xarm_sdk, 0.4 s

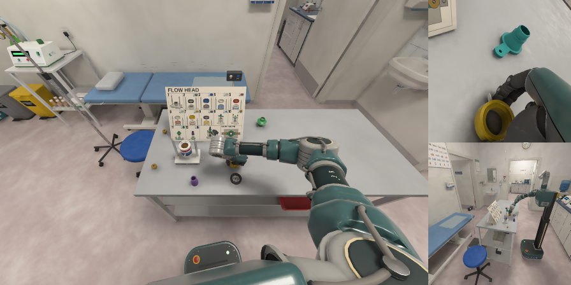R 487 -190 865, 0 0 -100, 15 -99 0, 49, tips 15 11 125, 24 75 125, 6 75 125, -10 40 63, -21 39 56. Base. Head -10 52. Camera 128 -17 1514, 61 -11 -78, -17 -98 0
arm.set_servo_cartesian([486.9, -189.9, 865.3, -179.8, 0.0, 8.9])
arm.set_gripper_position(435)
arm.move_thumb(15.4, 11.0, 124.5)
arm.move_index(23.9, 74.8, 125.3)
arm.move_middle(6.2, 75.3, 125.0)
arm.move_ring(-9.6, 40.2, 63.1)
arm.move_little(-20.8, 39.2, 56.3)
base.move(0.0, 0.0, 0.0)
head.move(-9.9, 51.5)

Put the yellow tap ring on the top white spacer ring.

arm.set_servo_cartesian([487.0, -189.6, 867.6, -179.8, 0.0, 8.9])
arm.set_gripper_position(298)
arm.move_thumb(15.3, 23.2, 123.3)
arm.move_index(23.5, 68.1, 124.1)
arm.move_middle(6.1, 67.3, 124.0)
arm.move_ring(-9.6, 40.3, 59.0)
arm.move_little(-20.8, 39.8, 53.5)
base.move(0.0, 0.1, 0.0)
